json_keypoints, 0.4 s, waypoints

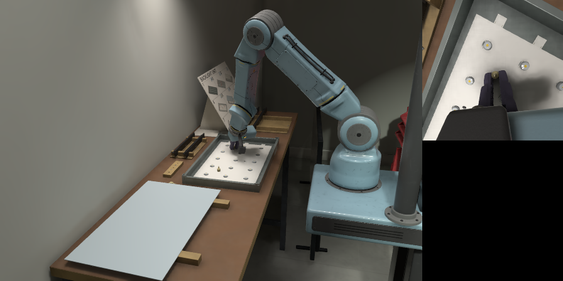R 502 -208 24, 30 -38 -88, -77 -64 1, 11. Base. Camera 136 1161 583, 30 -89 -35, -95 -30 -3
{"arm": {"points": [466.1, -162.8, 128.8, 513.6, -198.1, 23.4, 490.0, -217.6, 23.7]}, "base": [0.0, 0.0, 0.000]}

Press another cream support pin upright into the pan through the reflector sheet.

{"arm": {"points": [465.8, -162.7, 125.6, 519.4, -193.3, 20.2, 484.3, -222.5, 20.7]}}
